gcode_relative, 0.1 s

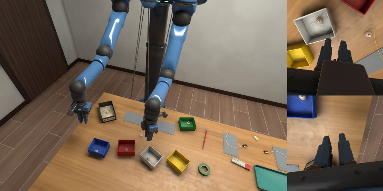R 743 -109 154, 15 2 -99, 36 -93 3, 18. L 669 268 135, 15 1 -99, -73 -68 -12, 17. Camera 1126 418 909, -67 -28 -69, -41 91 3

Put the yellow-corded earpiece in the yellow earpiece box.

T2 G91 G1 X-6.7 Y-6.7 Z0.7 A-1.4 B0.5 C10.6 S17.4
